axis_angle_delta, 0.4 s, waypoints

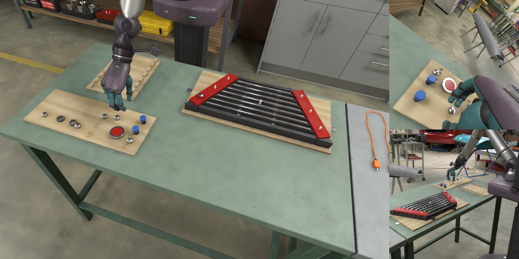R 612 14 934, -4 0 -100, 100 -3 -4, 32, tips 15 23 125, 23 70 125, 6 70 125, -10 40 66, -22 39 60. Base. Camera 1105 404 1525, -61 -18 -77, -33 94 4

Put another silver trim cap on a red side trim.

position: 2.1 -3.0 -2.7; rotation: -0.03 0.01 1.00 1.9; gripper: 3.2; thumb: 0.0 0.0 0.0; index: 0.0 0.0 0.0; middle: 0.0 -0.1 0.0; ring: 0.0 0.0 -0.1; little: 0.1 0.0 -0.1
